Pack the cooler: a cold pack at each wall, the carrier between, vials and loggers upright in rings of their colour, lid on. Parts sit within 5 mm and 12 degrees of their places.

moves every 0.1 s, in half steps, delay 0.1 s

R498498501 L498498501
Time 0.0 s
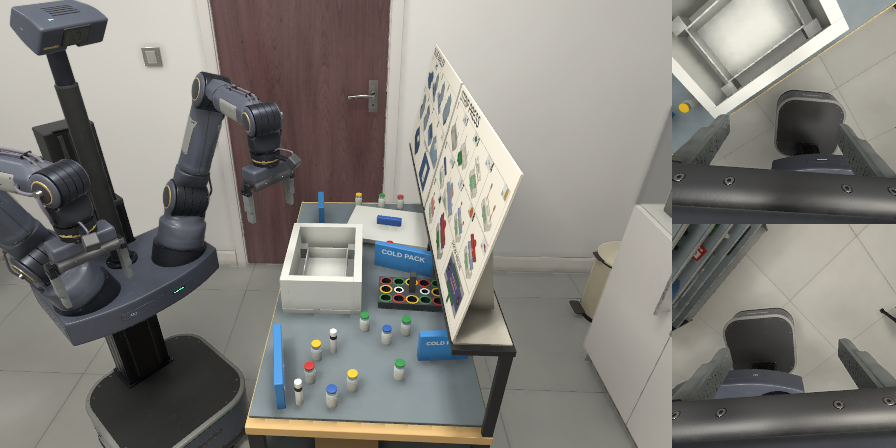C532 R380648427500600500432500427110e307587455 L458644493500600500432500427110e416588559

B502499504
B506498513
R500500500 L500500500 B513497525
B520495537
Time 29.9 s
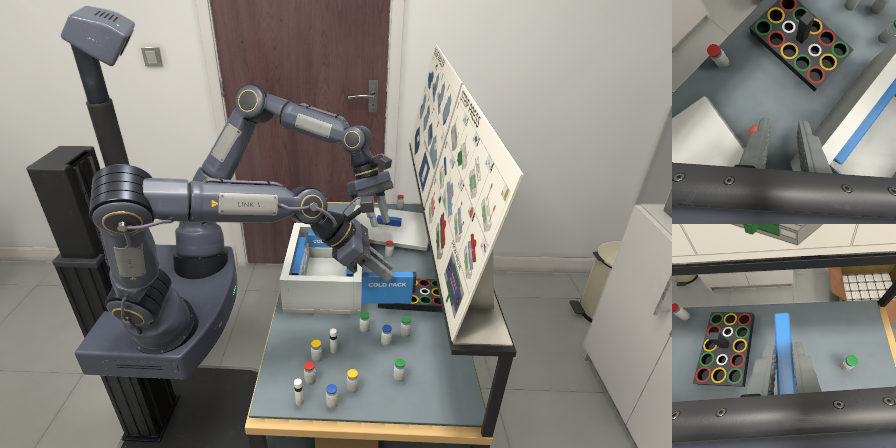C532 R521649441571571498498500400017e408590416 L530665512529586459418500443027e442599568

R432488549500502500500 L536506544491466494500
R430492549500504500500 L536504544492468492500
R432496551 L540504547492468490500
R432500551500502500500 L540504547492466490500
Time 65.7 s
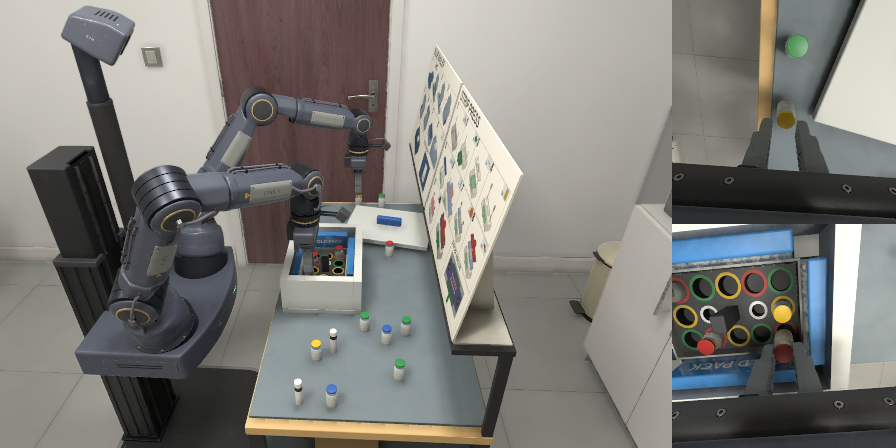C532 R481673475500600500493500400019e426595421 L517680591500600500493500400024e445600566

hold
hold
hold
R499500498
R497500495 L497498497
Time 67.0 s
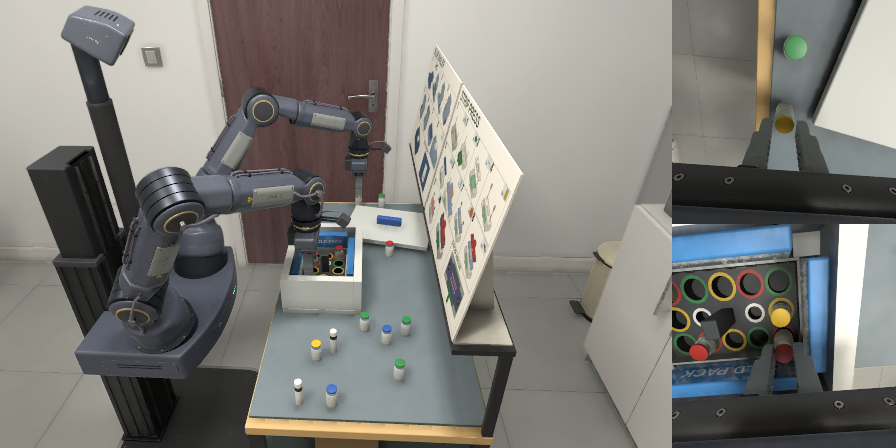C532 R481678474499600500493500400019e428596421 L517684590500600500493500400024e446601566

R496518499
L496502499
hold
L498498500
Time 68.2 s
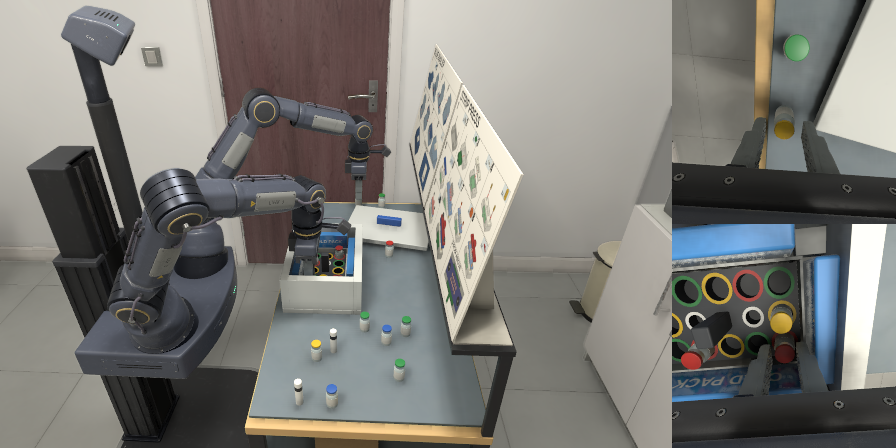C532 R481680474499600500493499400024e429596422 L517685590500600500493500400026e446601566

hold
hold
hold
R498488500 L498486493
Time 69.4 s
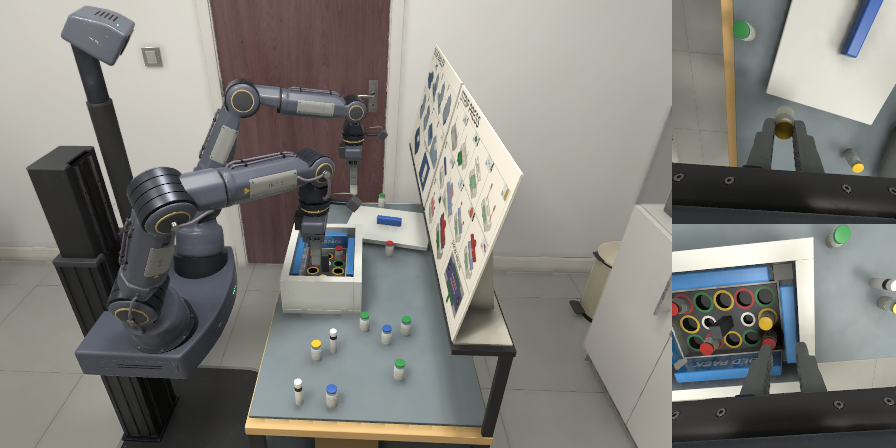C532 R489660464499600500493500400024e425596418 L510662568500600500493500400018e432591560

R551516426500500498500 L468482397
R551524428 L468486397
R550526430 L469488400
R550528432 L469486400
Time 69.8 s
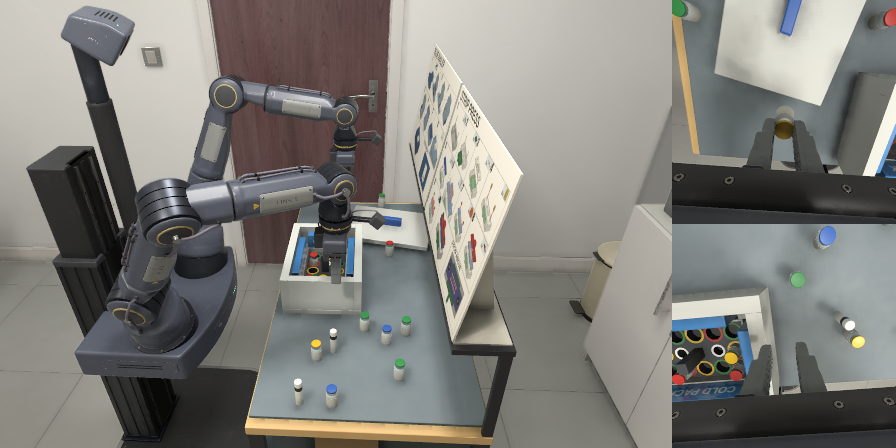C532 R500664448499600500493500400024e430600415 L504659546500600500493500400018e426588556

R550528432 L467486399
R547526434 L467488401e490492467
R550526430 L467488399
R550526432 L470494406
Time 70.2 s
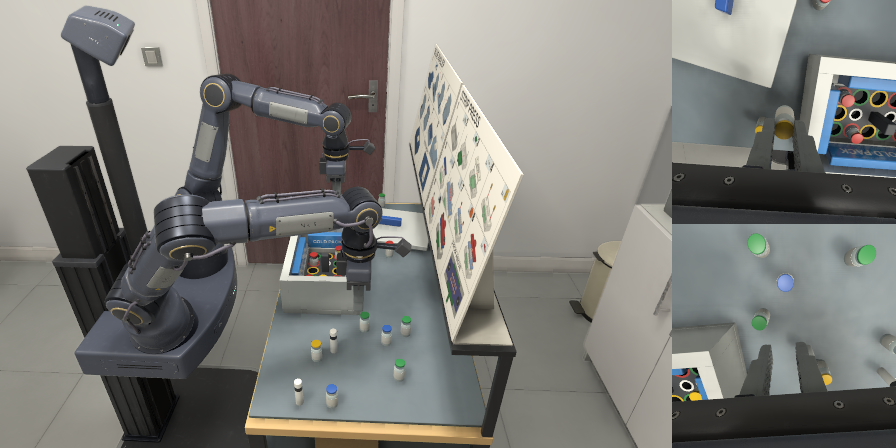C532 R511670432499600500493500400024e437606412 L497656524500600501493501400018e423586549

R550528432e541548485 L472504413
R548526432 L478528431
R548526432 L484562455
R543522443 L491576477
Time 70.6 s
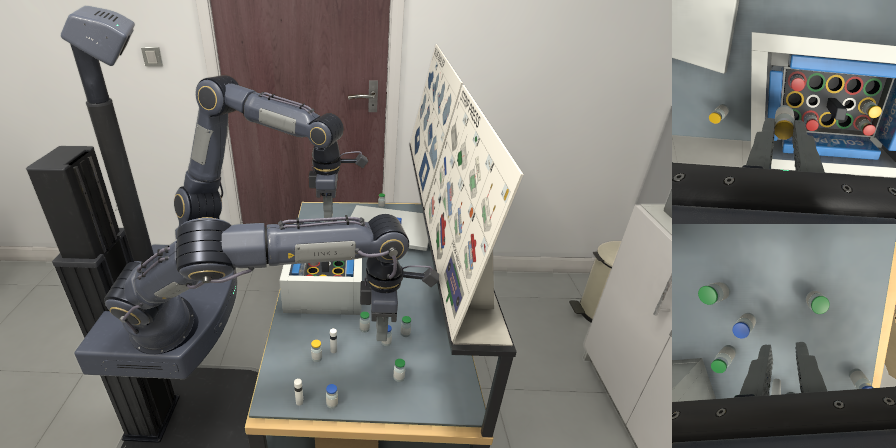C532 R522676417499600501493501400024e446617409 L492660507500600501493501400018e424587543

R531516460 L496566493
R518508476 L496544499
R506502491 L498518501
hold
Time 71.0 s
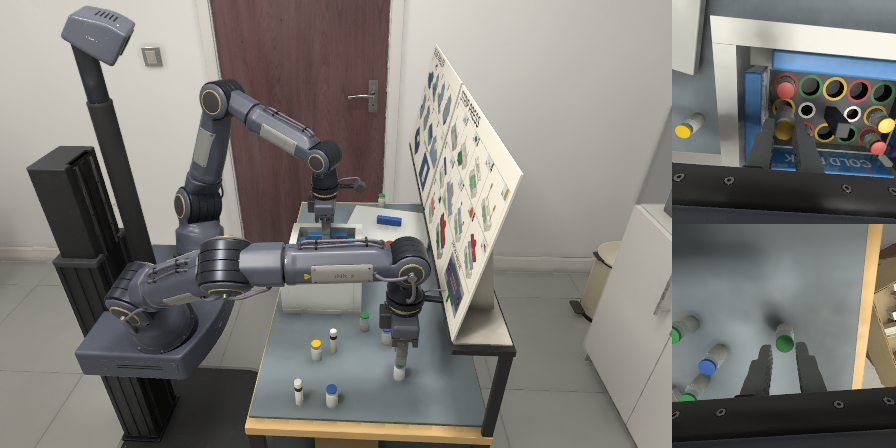C532 R529680409500600500493500400024e450622410 L491673505500600500493500400018e427587541

hold
R498498501
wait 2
R497498503 L499500504
hold
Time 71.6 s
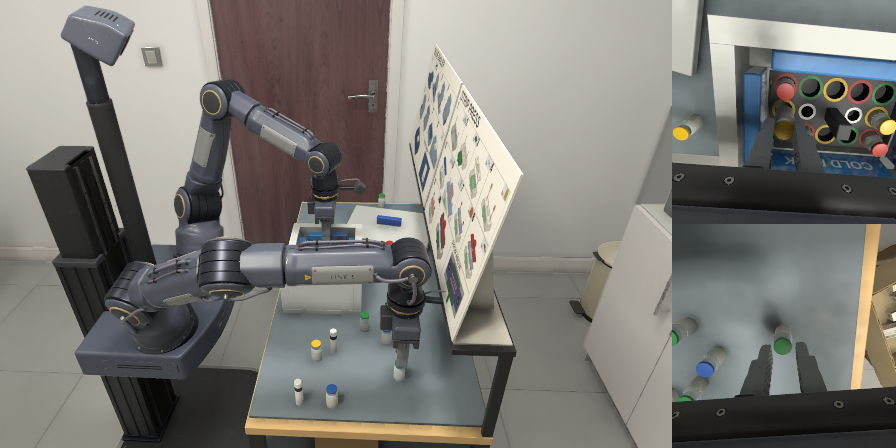C532 R528680409500600500493500400024e450622410 L491673505500600500493500400018e427587541

R499496504 L497498503
hold
hold
R498506501500500500513 L498506501
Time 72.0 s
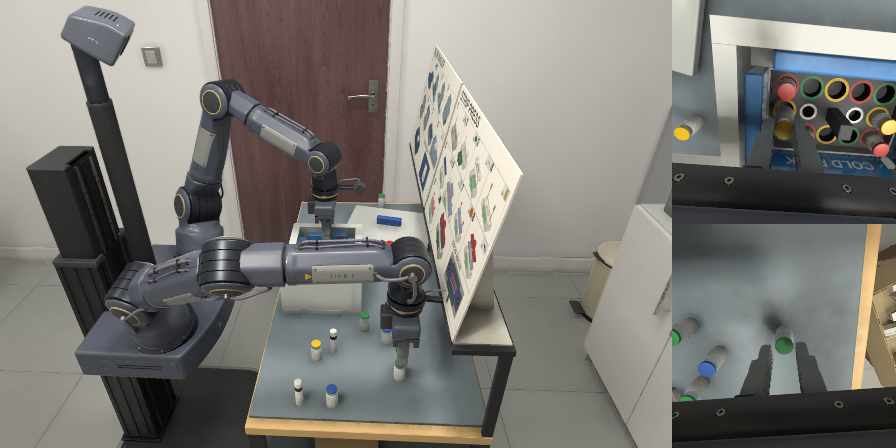C532 R529680409500600500493500400024e450622410 L491673505500600500493500400018e427587542

R498512501 L498512501
R496516501 L498518500
R496516501 L498522500
R498514500 L498524501
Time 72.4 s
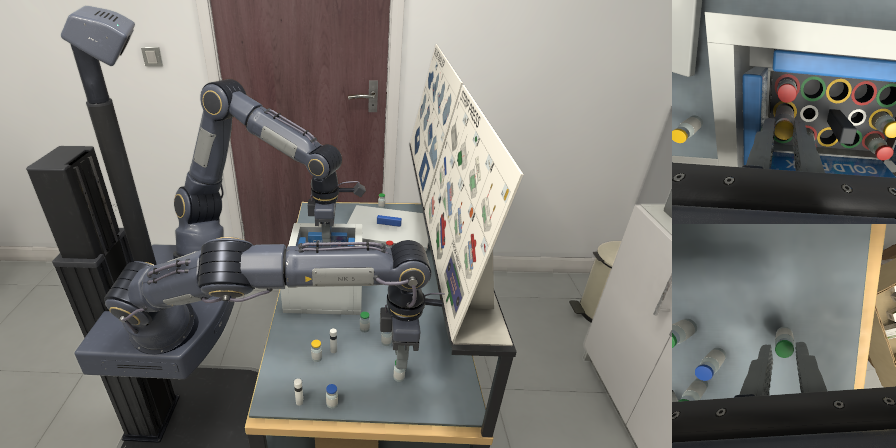C532 R528683409500600500493500400028e450622409 L491676505500600500493500400018e428588541

R498512500 L498522501
R498506501 L498512501
hold
hold
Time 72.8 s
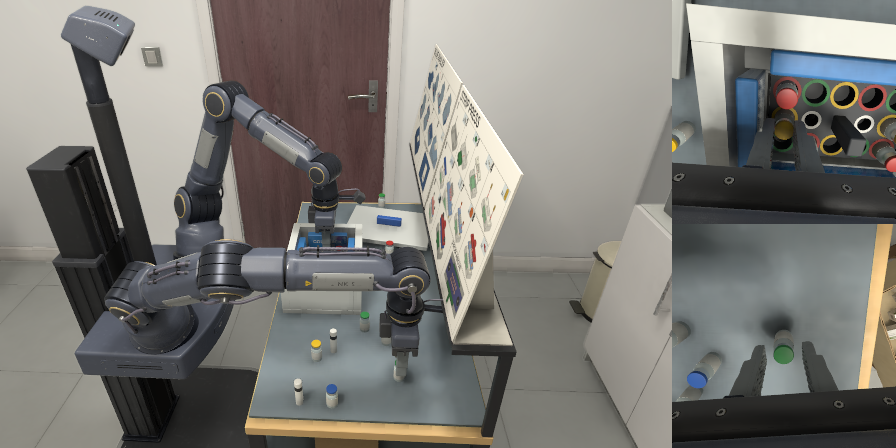C532 R528685409500600500493500400037e450623409 L491680505500600500493500400018e429588540

hold
R498498501500500500463 L498500501500500500510
L498500501500500500505
hold
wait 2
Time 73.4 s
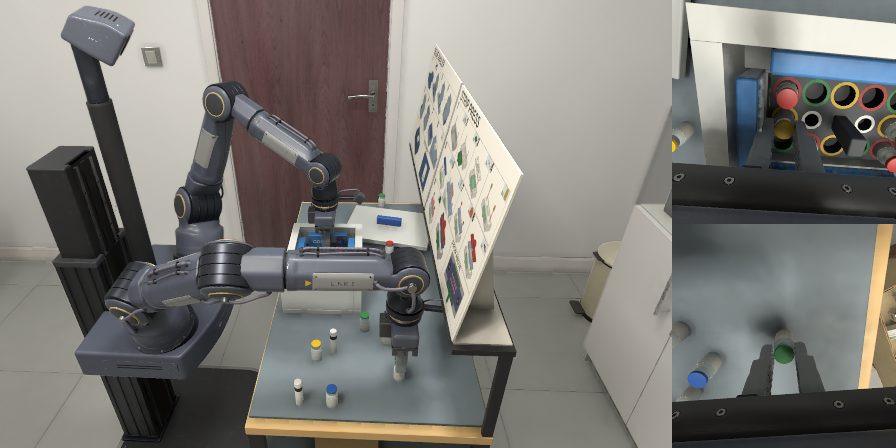C532 R528685409500600500493500400019e450623409 L491680505500600500493500400023e429588540

hold
R497490505 L500486502
R493474511 L500464502
R485460527 L499446504
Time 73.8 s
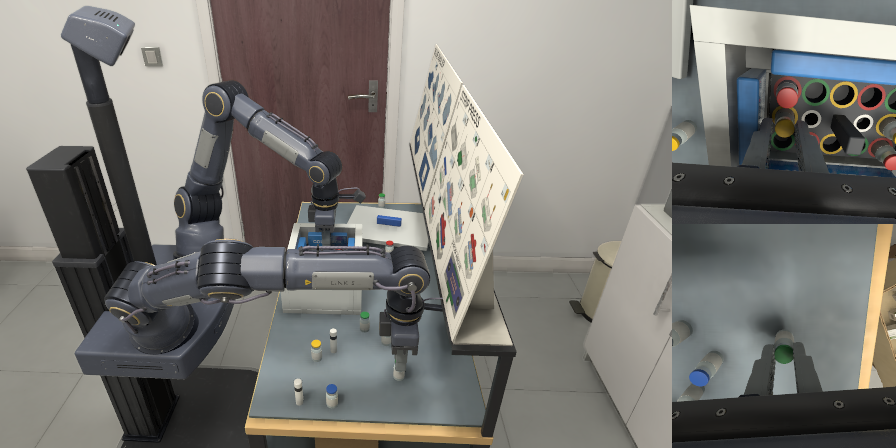C532 R528683410500600500493500400018e449621409 L491677505500600500493500400023e428588541

R474452547 L500440508
R469448560 L512448528
R465450567 L529464557
R466454572 L542482580
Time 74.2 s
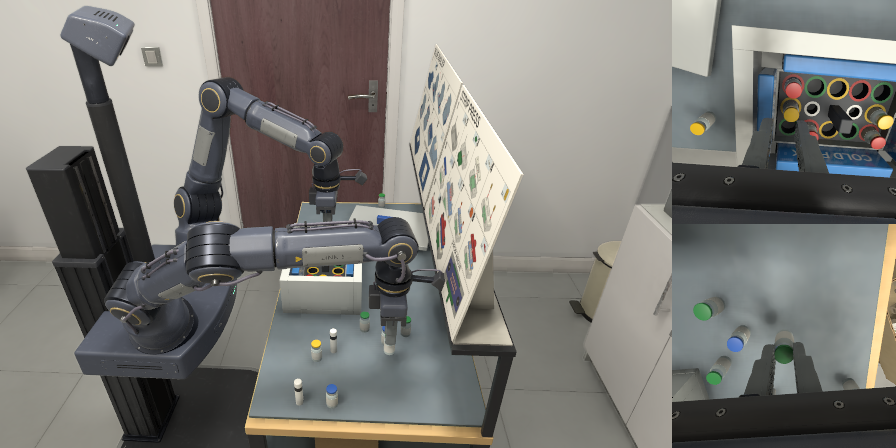C532 R522672422500600500493500400018e444613412 L494666511500600500493500400023e426587545

R466454572 L546494590
R464454571e482474514 L547502594
R462456569 L545506592
R462456569 L547510592
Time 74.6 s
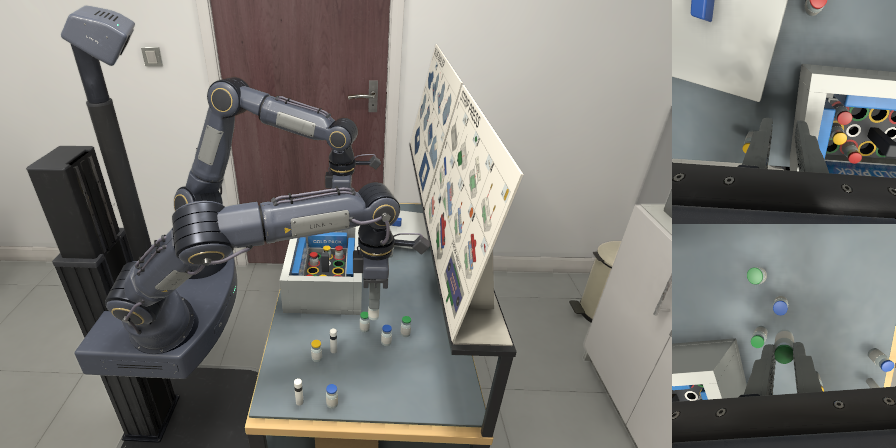C532 R515663437500600500493500400018e439606416 L505666531500600500493500400023e431589550

R461458573 L548514590
R463464575 L546518590
R463470573 L544520587
R461480575 L544520587
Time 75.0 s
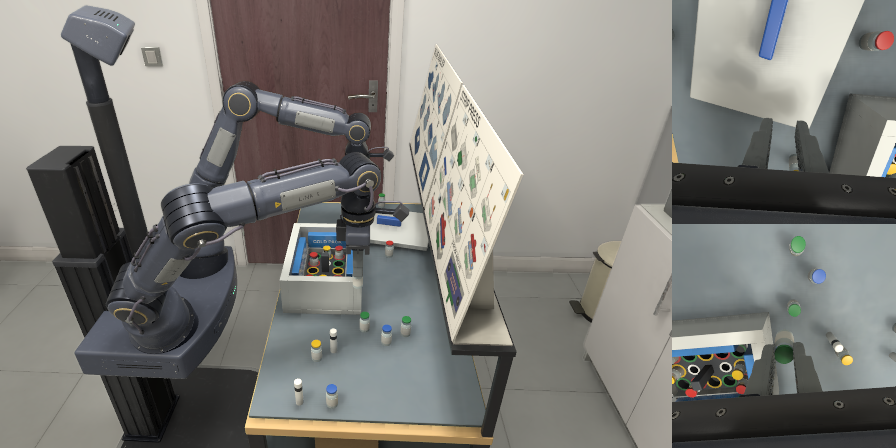C532 R507655453500600500493500400018e436601421 L516670550500600500493500400023e439594554

R458488576 L546522588
R459508574 L546522590
R466534562 L544522587e551544519
R476556546 L544520587
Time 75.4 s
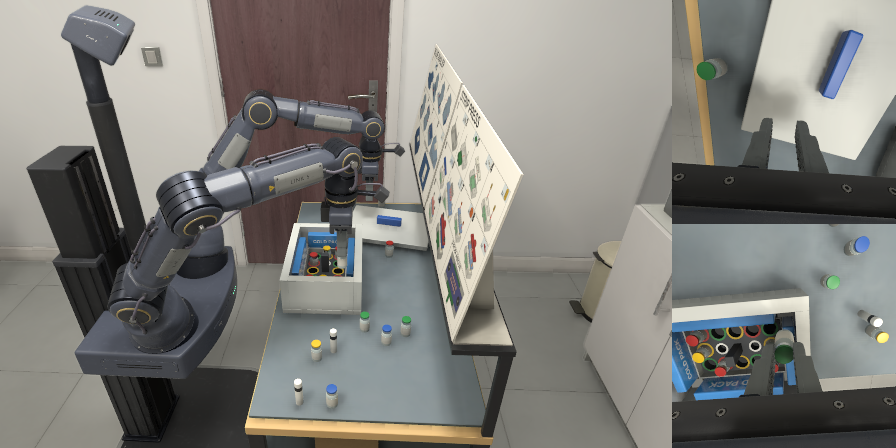C532 R499657469500600500493500400018e434599425 L526675570499600500493500400023e450602559

R485570529e517512498 L547520586
R490568514 L539518576
R495554505 L529516559
R496532499 L516508535
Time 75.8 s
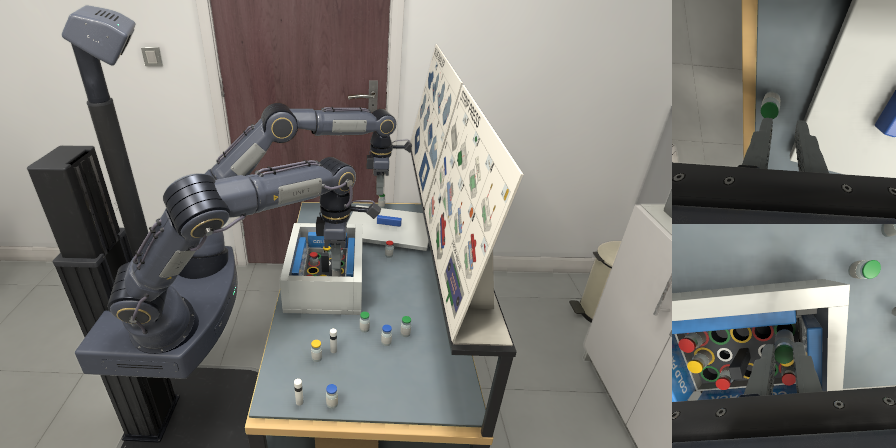C532 R497671473500600500493500400018e437600424 L535679586499600500493500400023e460613565

L507502514
R499500498
hold
hold
hold
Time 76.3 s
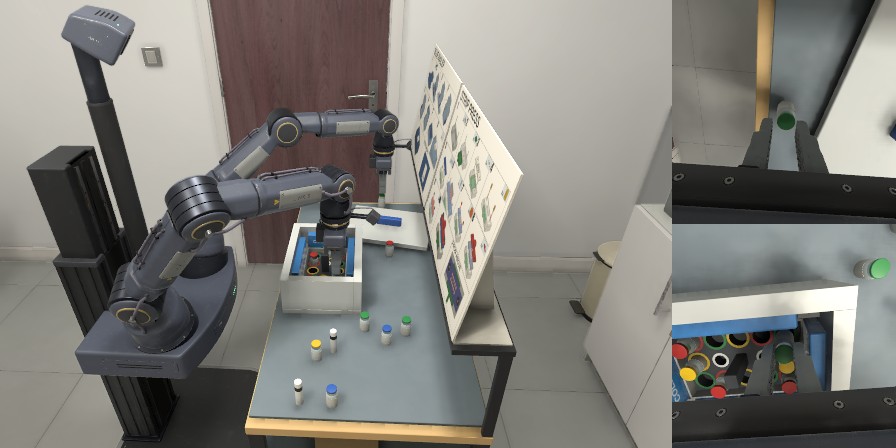C532 R497673473500600500493500400018e437601424 L536680588500600500493500400023e461615566

hold
R499498498 L497496495
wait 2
L498498500
hold
R496502499 L498500500500500500513
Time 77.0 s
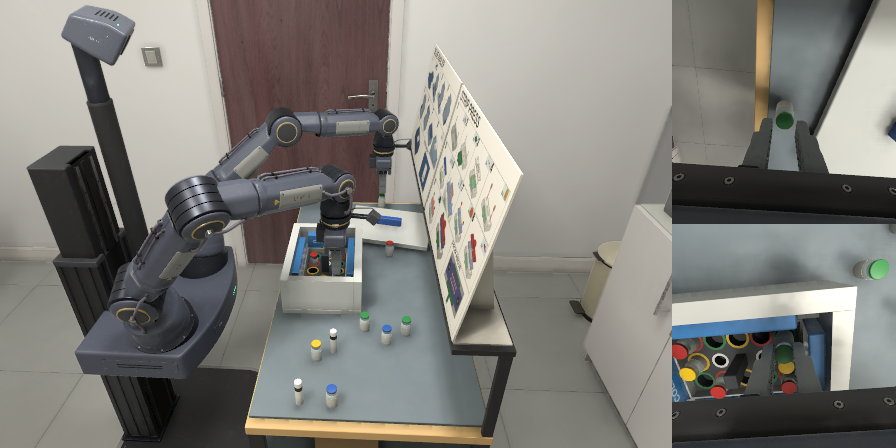C532 R497673473500600500493500400018e437601424 L536680588500600500493500400023e461615566

R496512499 L499510498
R499524498 L497518497
R499528498 L496522499
R498526500 L498518500
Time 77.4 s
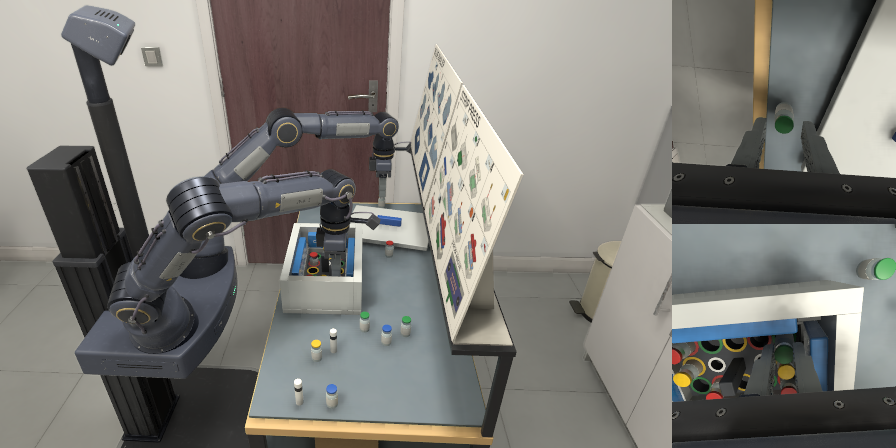C532 R497678473500600500493500400018e438602424 L536683588500600500493500400036e461615566

R498516500 L498510500
hold
hold
hold
R498498500500500500510 L498498500500500500464
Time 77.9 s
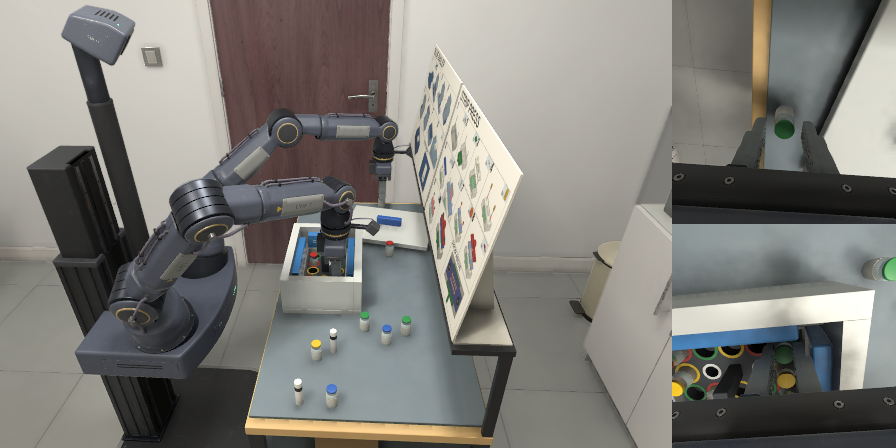C532 R497680473500600500493500400018e439602424 L536685588500600500493500400036e461616566

R498500500500500500505
hold
hold
hold
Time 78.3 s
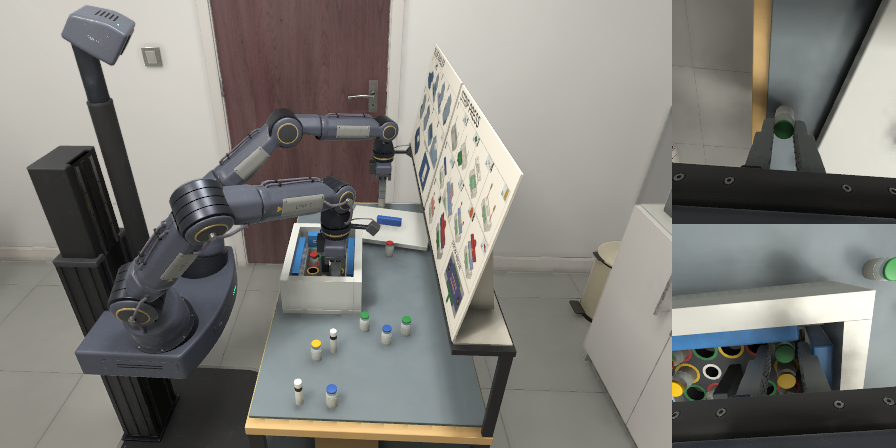C532 R497680473500600500493500400028e439602424 L536685588500600500493500400019e461616566

hold
R496496499 L497496495
R498484500 L491480485
R498470500 L487458470
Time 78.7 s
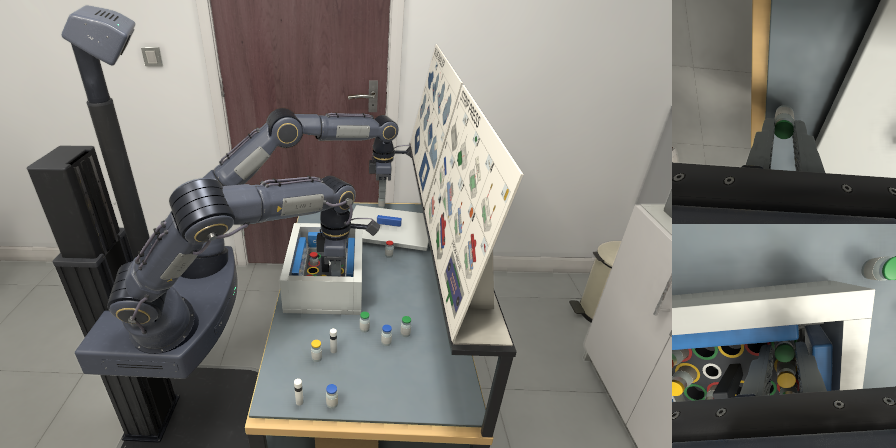C532 R497679473500600500493500400023e438602424 L536684587500600500493500400019e461615565

R497460497 L478442447
R496454493 L469440426
R494452482 L464446415
R491452469 L461454408
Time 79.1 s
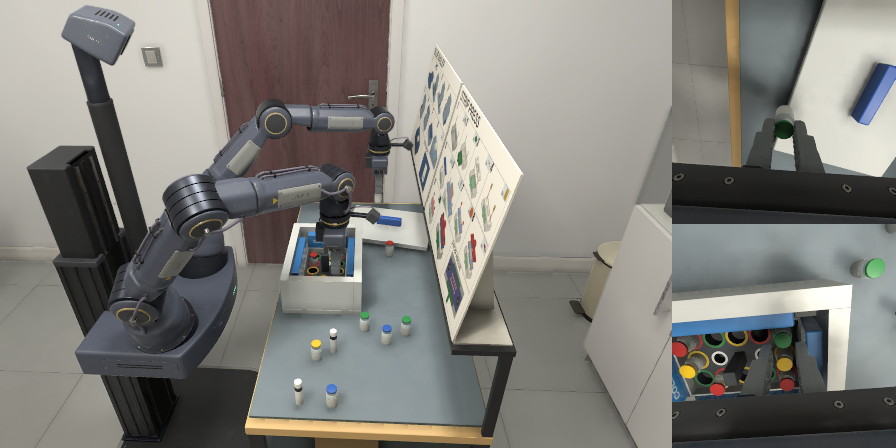C532 R497670471500600500493500400023e435599424 L530672572500600500493500400019e453604559

R489460452 L460460405
R486472439 L458466403
R482490430 L460470404
R481504427e466494465 L460470404
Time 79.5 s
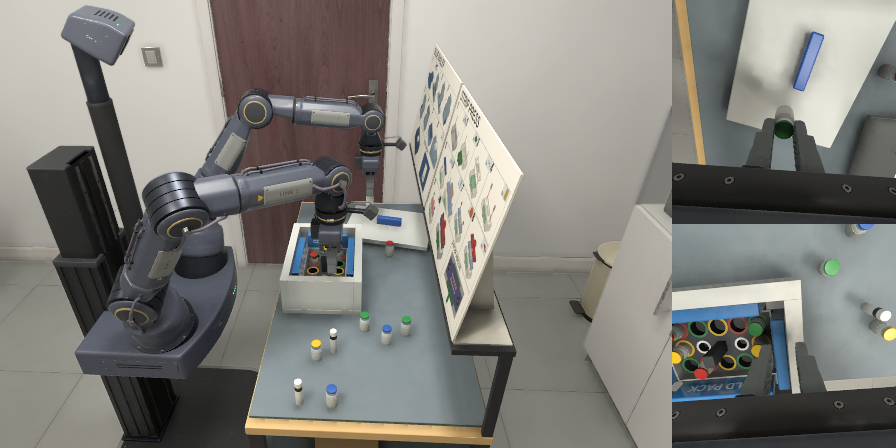C532 R494664459500600500493500400023e427596419 L521664551500600500493500400019e443596553

R482516430e469498468 L460468405
R484522430e469498474 L460470404
R484526432e471498476 L460470404
R483530436 L460472405
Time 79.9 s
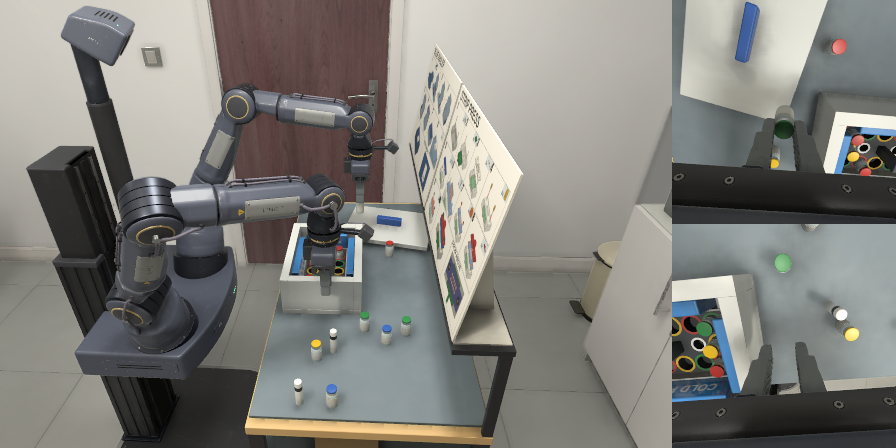C532 R491668443500600500493500400023e420596412 L513658530500600500493500400019e436592547

R483532436 L460476405
R483534436 L460484404
R484534438 L460504404e485494461
R487532445 L461524408e489498460
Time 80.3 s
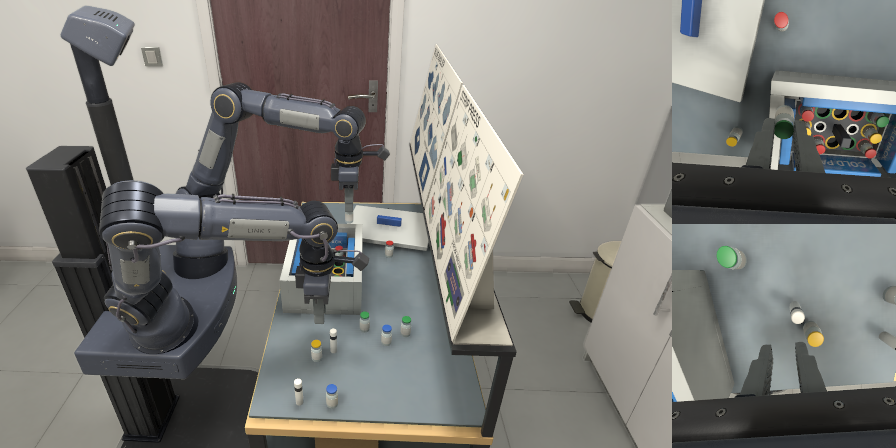C532 R487676430500600500493500400023e415595409 L504655510500600500493500400019e432590540

R490524456 L467552424e497502464
R493514471 L475574444
R495506486 L483572467
L492554490
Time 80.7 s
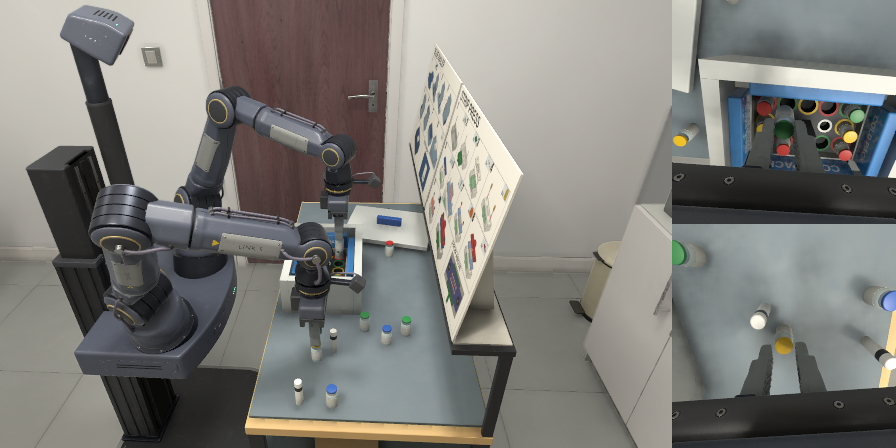C532 R486680422500600500493500400023e413596407 L499669496500600501493501400019e432591533

L498528500
hold
hold
hold
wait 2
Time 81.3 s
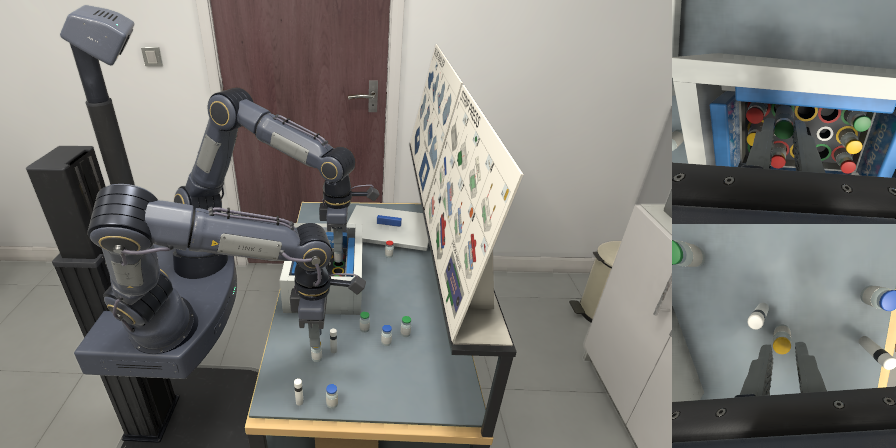C532 R486680423500600500493500400023e413595407 L499673496500600500493500400019e433591533

R499498504 L499500504
L499500506
hold
R498498501
hold
R498500501498500500513 L498500500
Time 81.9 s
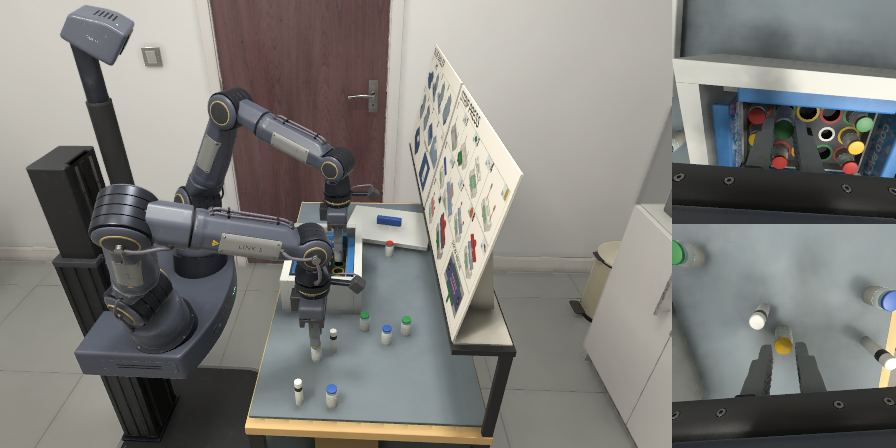C532 R486680423500600500493500400023e413595407 L499673497500600500493500400019e433591533

R498508501 L498512500
R497518503 L498524501
R498522501 L498532501
R498518501 L498530501
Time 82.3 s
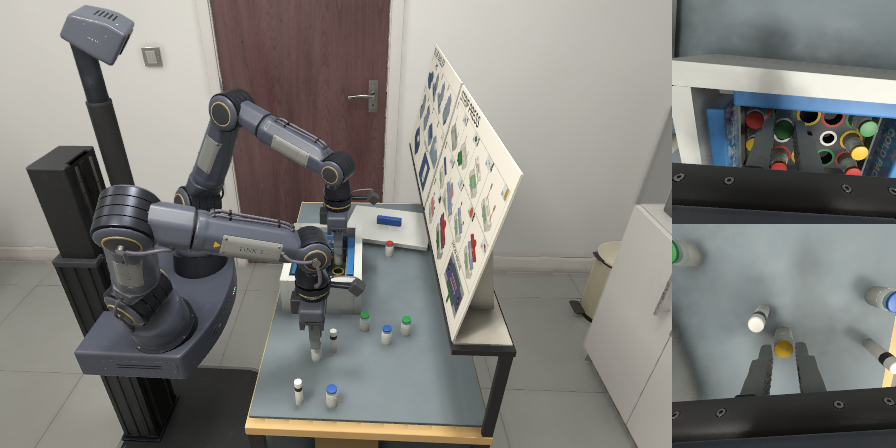C532 R486683423500600499493499400036e415596407 L499678497500600500493500400019e434592532

R498510501500500498500 L498518501
L498506501
hold
hold
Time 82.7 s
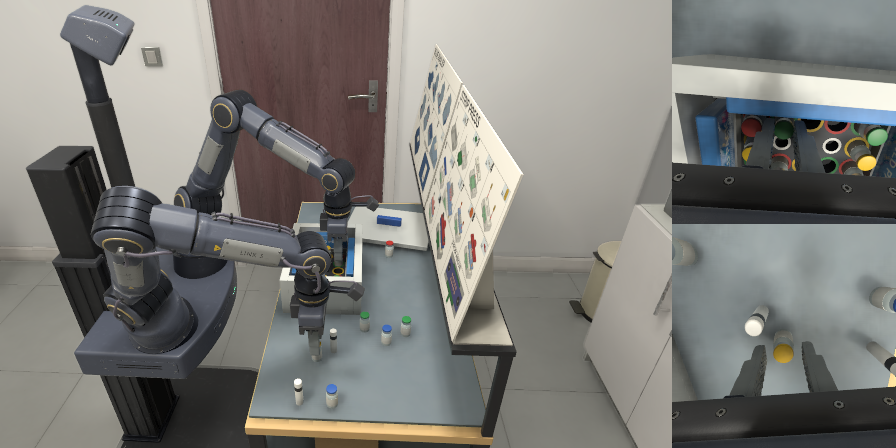C532 R486685423500600500493500400036e415596407 L499680497500600500493500400019e435592532

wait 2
R498500501500500500464 L500498502500502500510
L500498502500502500505
L498498501
R500498502
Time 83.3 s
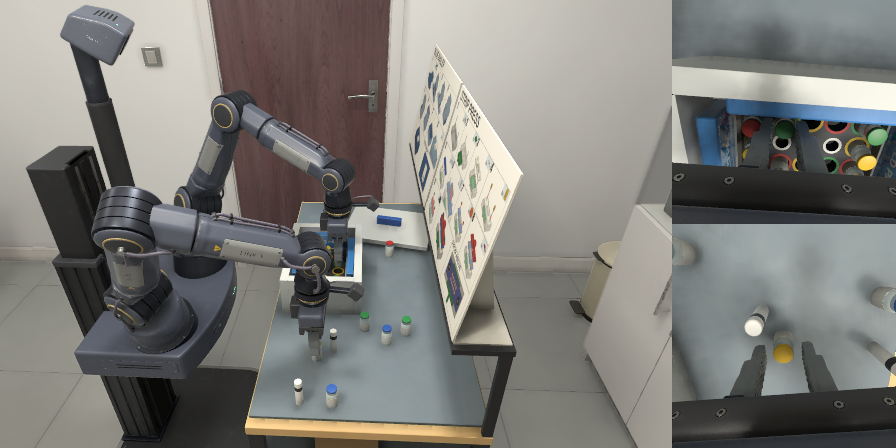C532 R486685423500600500493500400032e415596407 L499680496500600500492500400024e435592532

hold
hold
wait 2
R499488506 L498490501
R500470515 L498476501
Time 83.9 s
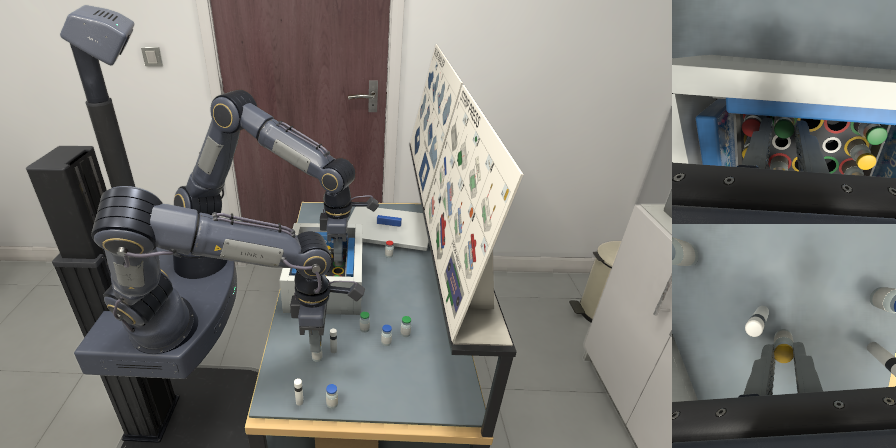C532 R486685423500600500493500400019e415596407 L499680497500600500492500400024e435592532

R504450534 L495466511
R508436560 L489466528
R512428577 L483464545
R514422584 L477456560
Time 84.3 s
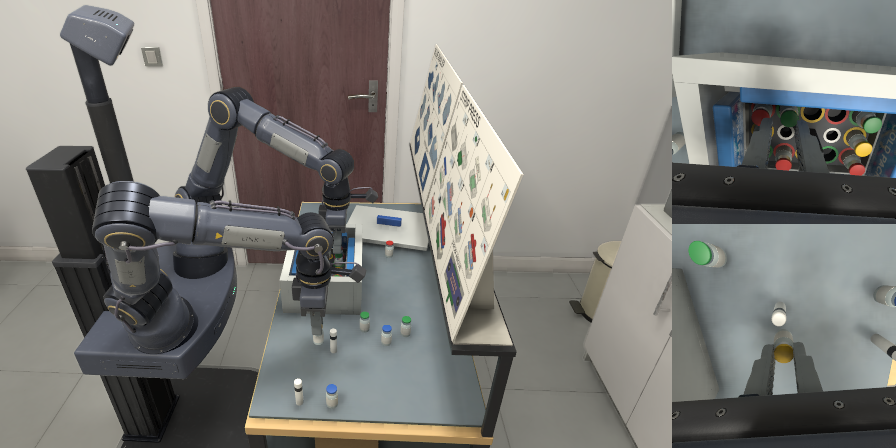C532 R487674432500600500493500400019e415594411 L497673500500600500492500400024e431589537

R514426586 L473456567
R513432588 L470462573500498500500
R515448597e547510528 L469474577
R516470601 L470492577
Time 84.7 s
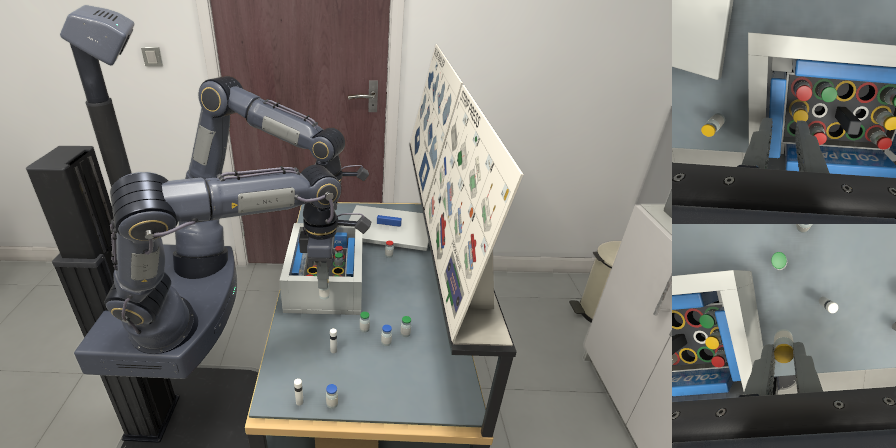C532 R491658451500600499493499400019e423595416 L492665515500600500493500400024e422585549

R518498603 L471512575500500500500
R516526603 L472532569
R515546598 L474548562
R514556592 L476554554
